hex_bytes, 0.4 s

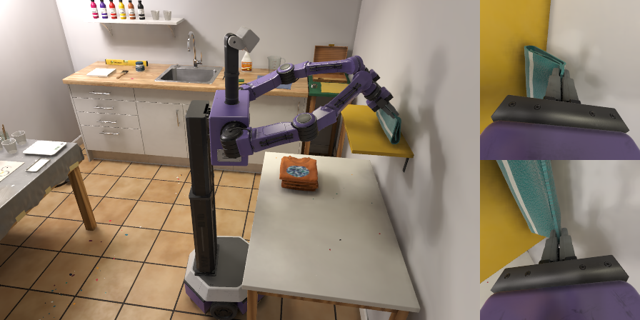R 668 585 1314, 76 64 -12, 63 -77 -10, 8. L 707 586 1572, 76 64 -12, 63 -77 -10, 7. Base. Camera 1094, 0 53 85, 100 0 0

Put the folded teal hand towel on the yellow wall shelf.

7FE6847BE93C7FA800F237FE67F7BF9397F6806F4B800800800
